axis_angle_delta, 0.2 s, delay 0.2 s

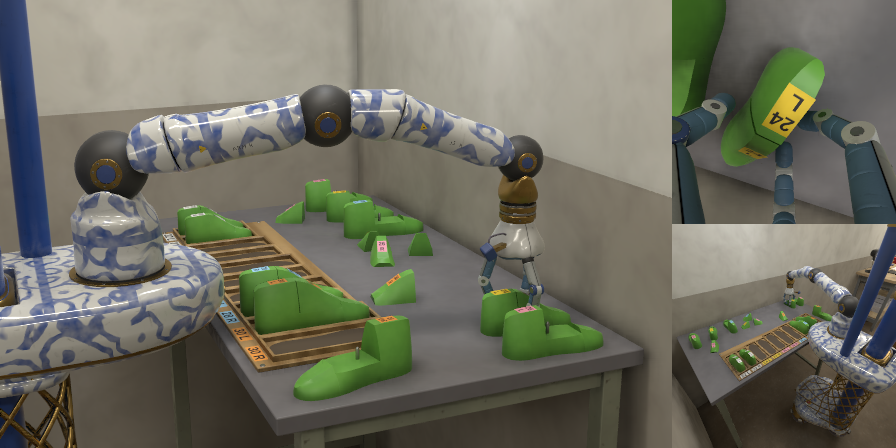R 685 -160 886, 0 1 -100, 1 100 1, 53, tips 0 -58 147, 20 11 146, -19 11 146. Base. Camera -112 -1463 1456, 33 90 -27, 94 -35 -2

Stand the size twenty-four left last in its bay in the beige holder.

position: 0.0 0.1 -0.9; rotation: -0.82 0.17 0.54 0.7; gripper: 5.3; thumb: 0.0 -0.1 0.0; index: 0.0 0.0 0.0; middle: 0.0 0.0 0.0
base: 0.0 0.0 0.0
